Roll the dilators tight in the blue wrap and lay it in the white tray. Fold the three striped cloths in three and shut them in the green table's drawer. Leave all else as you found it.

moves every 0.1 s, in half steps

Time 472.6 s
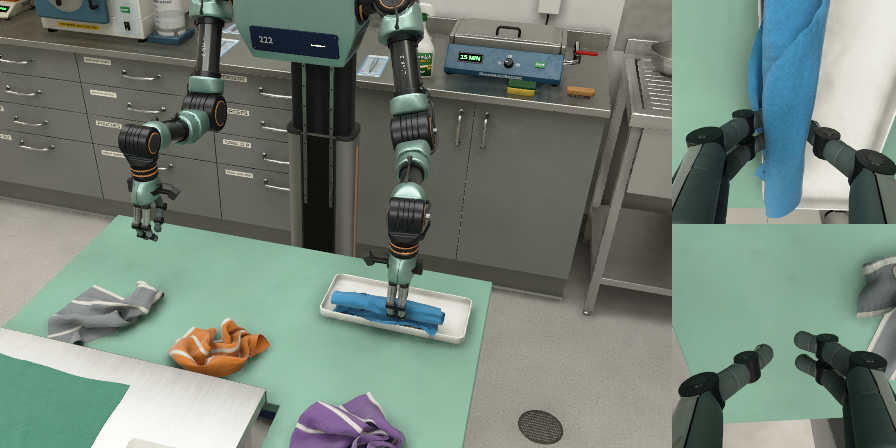C533 R395738594500600500471500404018t500482646i512517646m488517646e417695669 L538750541500600500529500596023t500524646i512484648m488485647e547685620

L510514535
L509514533
L508512529
L506508523
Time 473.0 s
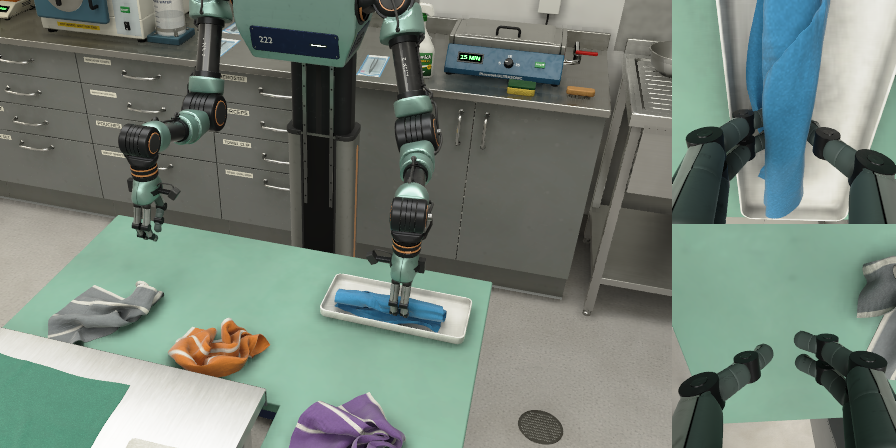C533 R395738594500600500471500404018t500482646i512517646m488517646e417695669 L540753547500600500529500596023t500524646i512484648m488485647e550689626

L505504521
L503500516
L501500510
hold
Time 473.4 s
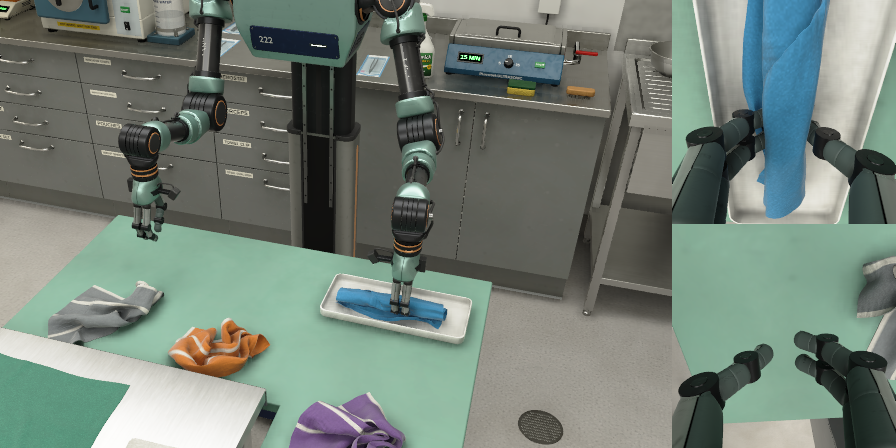C533 R395738594500600500471500404018t500482646i512517646m488517646e417695669 L540755550500600500529500596023t500524646i512485648m488485647e551690629

hold
L499494503
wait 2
L501496504
L501498504
L499500504
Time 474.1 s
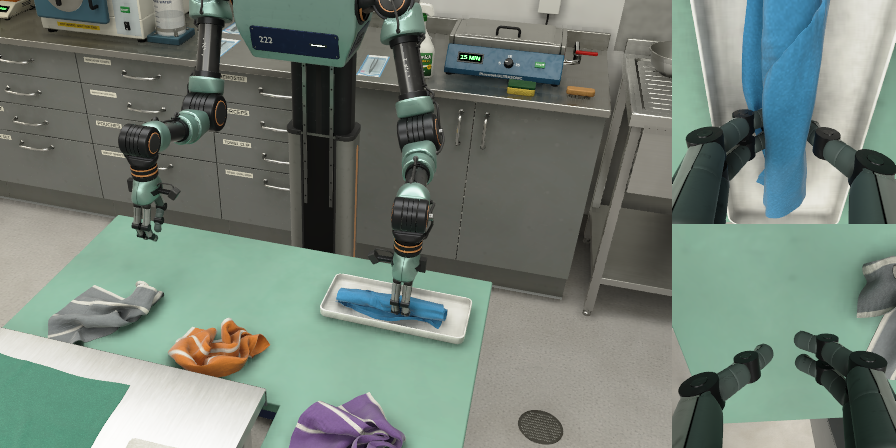C533 R395738594500600500471500404018t500482646i512517646m488517646e417695669 L541755550500600500529500596023t500524646i512485648m488485647e552690629

L499500504
L499500504
L501500504501498502500
L499500504
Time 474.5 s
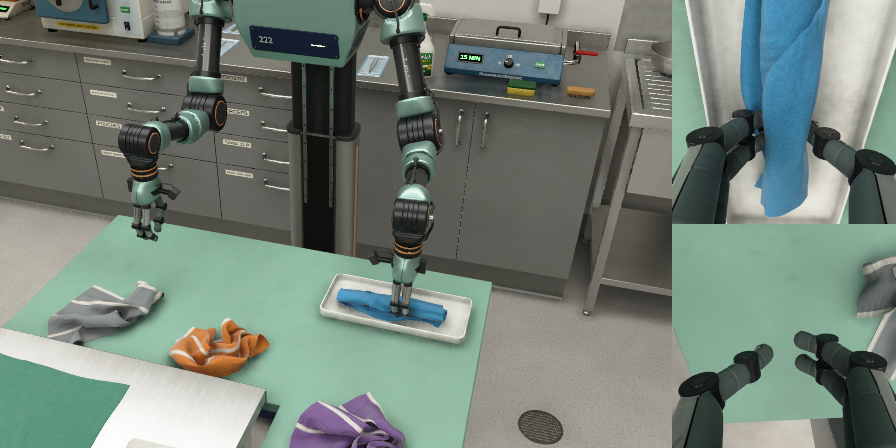C533 R395738594500600500471500404018t500482646i512517646m488517646e417695669 L541756550500600500529500596023t500524646i512485647m488485647e552690629

L501500504
L499500504
L499500504
hold
hold
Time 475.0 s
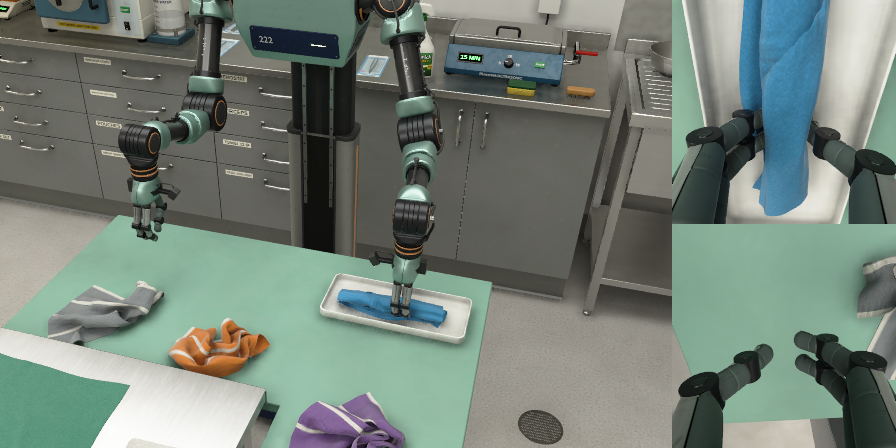C533 R395738594500600500471500404018t500482646i512517646m488517646e417695669 L541757550500600500529500596023t500524646i512485647m488485647e552690629

L499500504t500473488i500520491m500519491
Lt500487495i500506496m500505496
L501498504t500503499i500489499m500489499
L501498502t500509500i500484500m500484500
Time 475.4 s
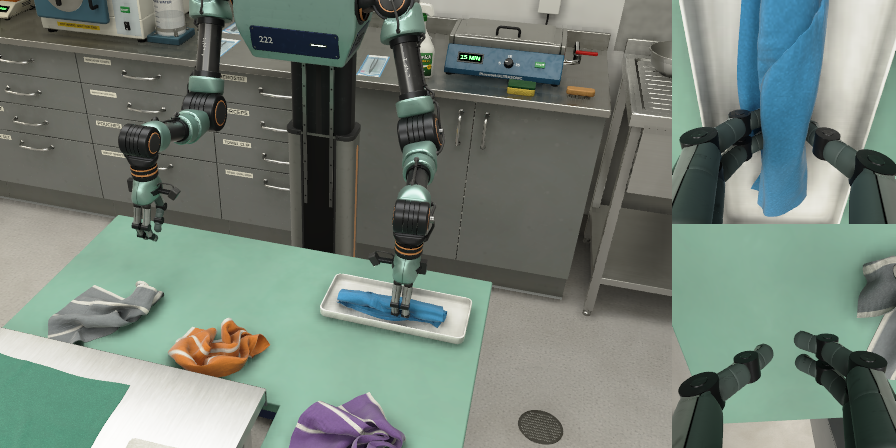C533 R395738594500600500471500404018t500482646i512517646m488517646e417695669 L541757551499600500529500596027t500524645i512480646m488480646e552690629

Lt500511500i500483500m500483500
Li500489500m500489500
Lt500503500i500492500m500493500
Li500496500m500498500
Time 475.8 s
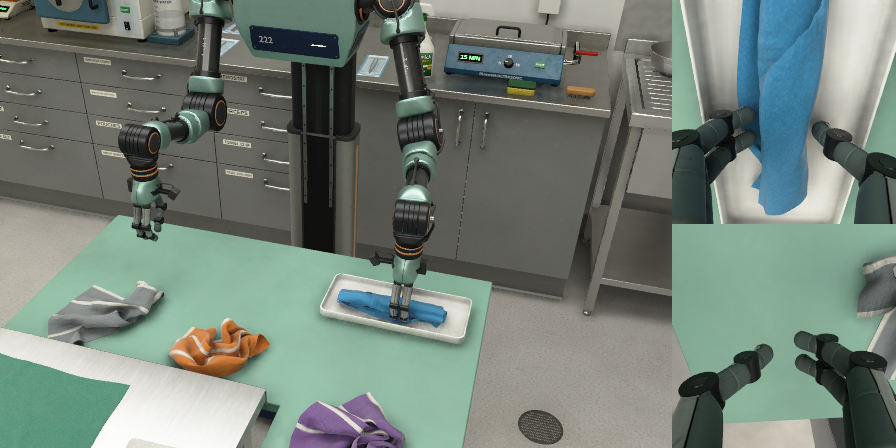C533 R395738594500600500471500404018t500482646i512517646m488517646e417695669 L541757551500600500529500596050t500534645i512467646m488467646e552690629

Li500500501m500501500
Li500501500m500501500
Li500502500
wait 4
L500498500
hold
hold
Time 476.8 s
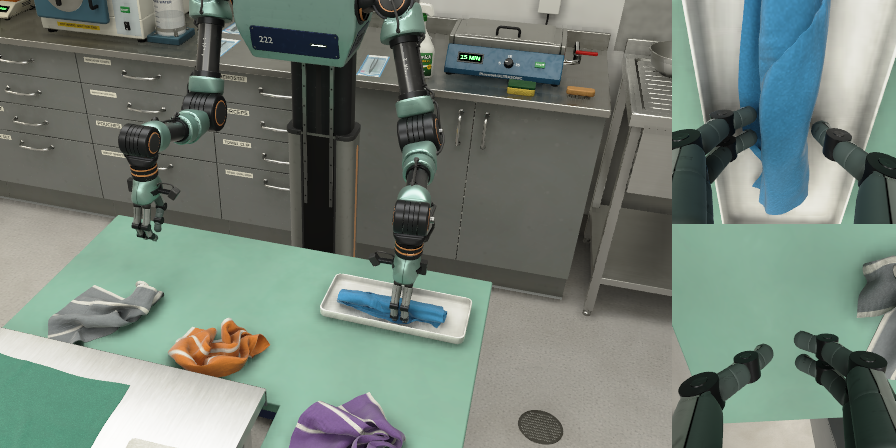C533 R395738594500600500471500404018t500482646i512517646m488517646e417695669 L541757550500600500529500596048t500533645i512468647m488468646e552690629

L501498502
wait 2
L501494502m500500501
L499486503
L499476503
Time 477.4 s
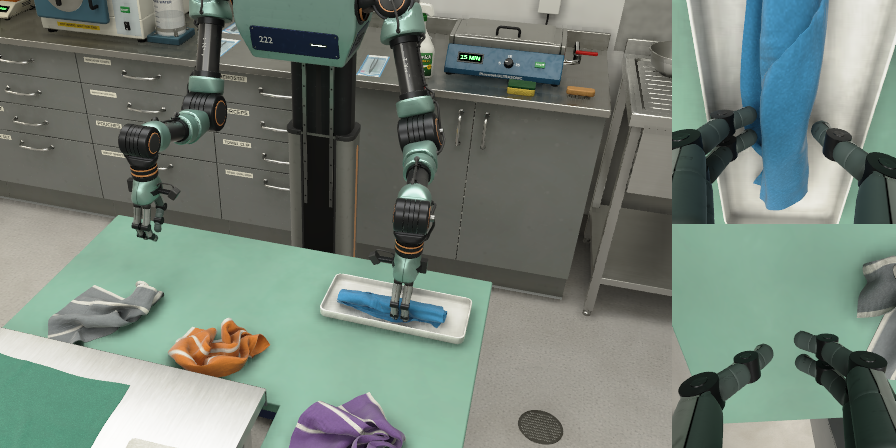C533 R395738594500600500471500404018t500482646i512517646m488517646e417695669 L541755550500600500529500596049t500533645i512468647m488468647e552690629

L501466502
L501460502
L499460503m500500499
L499460503
